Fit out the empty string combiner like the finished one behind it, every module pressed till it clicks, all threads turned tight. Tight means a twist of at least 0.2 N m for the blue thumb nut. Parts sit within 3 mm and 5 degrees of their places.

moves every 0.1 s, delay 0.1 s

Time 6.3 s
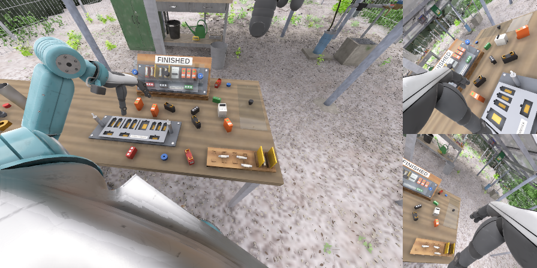C553 R520507295500600500552500586096t515488623i521606624m504606625e570475238 L440583348500600500448500414096t515512623i521394624m504394625e392581285 E531553

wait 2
R500501500e501498500 L500501500e500498498
Re502495500 Le500496495
Re502492500 Le501494493
Re502490500 Le501493492
Re503488500 Le501492490
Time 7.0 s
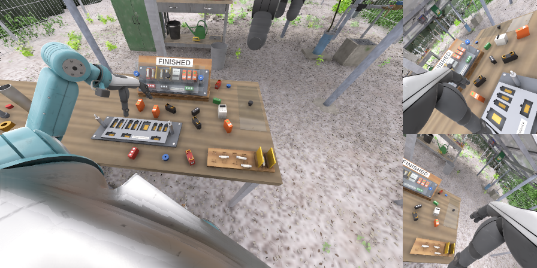C553 R521510296500600500552500586096t515488623i521606624m504606625e571476239 L441587349500600500448500414096t515512623i521394624m504394625e393583285 E531553

Re503487500 L500501500e502490489
Re503485500 Le502488488
Re502484500 Le502487488
Re502484500 Le502487488
Re502485501 Le502487489
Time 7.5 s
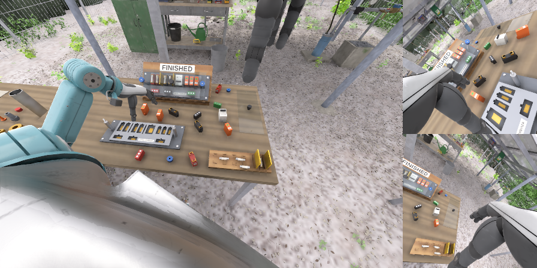C553 R523521299500600500552500586096t515488623i521606624m504606625e574479242 L443597352500600500448500414096t515512623i521394624m504394625e396587282 E531553

Re502485501 Le502487489
Re501485501 L500500500e503487490
Re501485501 Le503487491
R500500500e501487501 Le502488492
Re500490501 Le502490493
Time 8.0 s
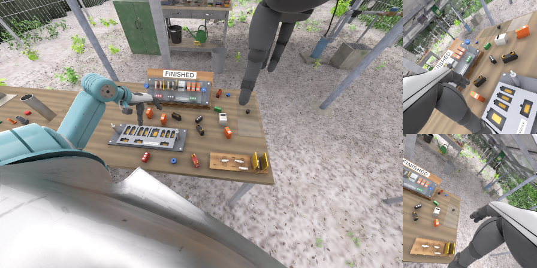C553 R524532302500600500552500586096t515488623i521606624m504606625e576482245 L444608355500600500448500414096t515512623i521394624m504394625e399591280 E531553

R500500500e500492501 L500499500e502493495
R500499500e500494500 Le501495497
hold
hold
hold
hold
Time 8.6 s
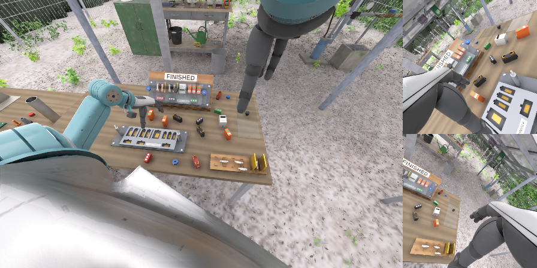C553 R525536303500600500552500586096t515488623i521606624m504606625e577482247 L445612356500600500448500414096t515512623i521394624m504394625e400592278 E531553

hold
R498501499499500502500
R494504498498499505500
R490507496496498509500
R485509493494497514500e510507503
R480510490492497518500e512509504
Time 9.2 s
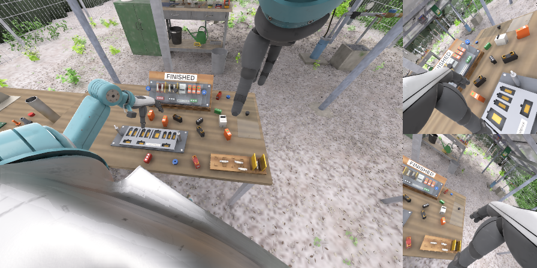C553 R522538302490599496550509586096t515488623i521606624m504606625e579484248 L445612356500600500448500414096t515512623i521394624m504394625e400592278 E531553

R475509487490497522500e515513505
R471507485488497526500e518517506
R469502483487498530500e521521506
R467495481486499534500e524525506
R466486481484500538500e525528506
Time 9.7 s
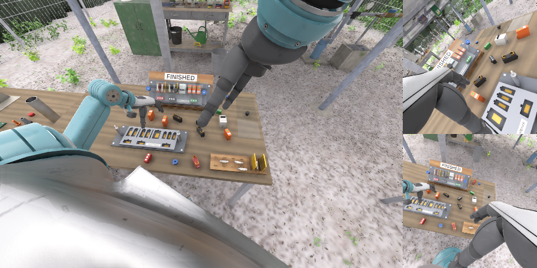C553 R505540293448582475533546583096t515488623i521606624m504606625e587491250 L445612356500600500448500414096t515512623i521394624m504394625e400591278 E531553

R469475483482503542500e527532504
R474465486479505545500e528536502
R483455492477508547500e528540500
R495446502476511549500e527543498
R510442513473514550500e526546495
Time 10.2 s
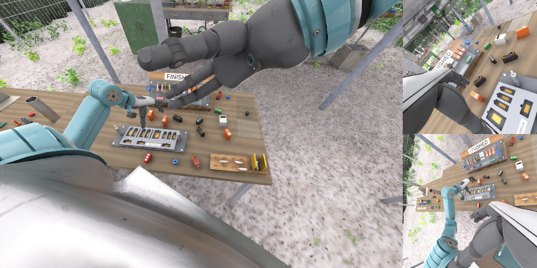C553 R490520286407509466486580558096t515488623i521606624m504606625e600508252 L445612356500600500448500414096t515512623i521394624m504394625e400592278 E531553

R527444525470516551500e526550491
R546451537468519551500e524552487
R564464548465522550500e521551483
R579484555461525549500
R591508558458526547500
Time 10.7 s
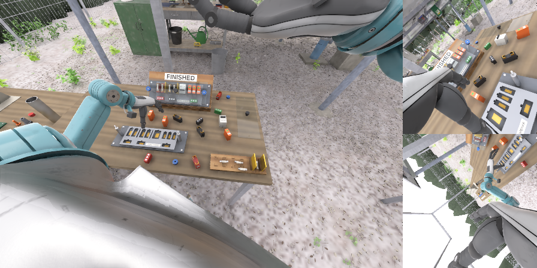C553 R514492306438424518429565529096t515488623i521606624m504606625e613533247 L445612356500600500448500414096t515512623i521394624m504394625e400592278 E531553

R598535555456527545500e513550470
R600563547454528542500e510547466
R596590532451528539500e508544462
R590606513450528536500e505540459
R584603492454527535500e502536457
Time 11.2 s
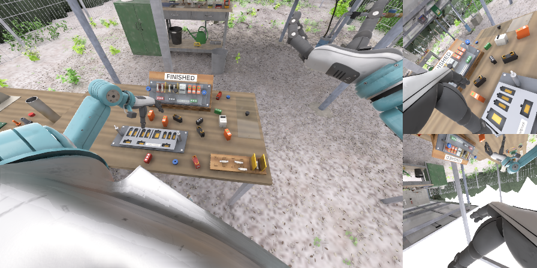C553 R567523332522457588409524534096t515488623i521606624m504606625e620557230 L445612356500600500448500414096t515512623i521394624m504394625e400591278 E531553

R578589474460526533500e500530457
R571578461465525532500e498525456
R564564454470524533500e497518458
R558547452477524534500e497511460
R552533452482524533500e498506464
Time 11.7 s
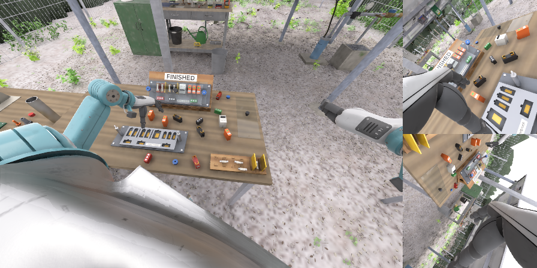C553 R607569314559541569423503564096t515488623i521606624m504606625e620572207 L445612356500600500448500414096t515512623i521394624m504394625e400592278 E531553

R546524452486524531500e498502466
R538519452488523529500e497499468
R531514452489521526500e497496469
R525509453490519524500e498494472
R520504456491518522500e498493475
